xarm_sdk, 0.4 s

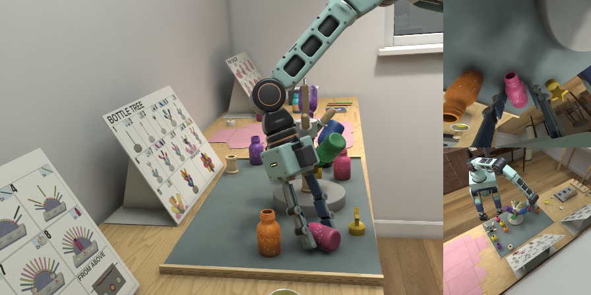R 372 465 39, -39 10 -91, -26 -97 0, 54. Base. Camera 58 1218 458, 55 -79 -28, -83 -55 -8
arm.set_servo_cartesian([371.6, 464.6, 39.0, -180.0, 23.9, -14.9])
arm.set_gripper_position(335)
base.move(0.0, 0.0, 0.0)

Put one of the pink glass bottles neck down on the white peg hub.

arm.set_servo_cartesian([366.1, 464.8, 40.4, -180.3, -5.4, -15.0])
